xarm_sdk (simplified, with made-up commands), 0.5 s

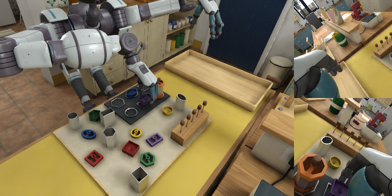R 689 -46 70, 1 -1 -100, 100 4 1, 33, tips 21 30 154, 30 82 155, 6 84 154. L 674 323 295, 0 0 -100, -100 4 0, 119, tips 21 14 152, 30 -130 154, 6 -130 154. Camera 1202 -523 651, -56 52 -64, 66 75 4
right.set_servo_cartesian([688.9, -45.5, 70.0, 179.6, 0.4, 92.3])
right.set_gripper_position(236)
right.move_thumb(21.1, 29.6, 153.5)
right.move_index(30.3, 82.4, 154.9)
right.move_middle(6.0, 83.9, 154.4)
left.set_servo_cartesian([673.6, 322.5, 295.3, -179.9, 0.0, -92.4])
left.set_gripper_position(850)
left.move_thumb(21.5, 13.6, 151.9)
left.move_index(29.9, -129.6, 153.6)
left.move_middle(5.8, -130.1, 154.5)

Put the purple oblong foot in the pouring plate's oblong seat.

right.set_servo_cartesian([684.1, -44.5, 63.8, 179.6, 0.3, 96.1])
right.set_gripper_position(129)
right.move_thumb(22.4, 45.2, 150.3)
right.move_index(29.3, 71.4, 151.9)
right.move_middle(6.1, 78.9, 152.7)
left.set_servo_cartesian([673.8, 322.5, 295.2, -179.9, 0.1, -92.4])
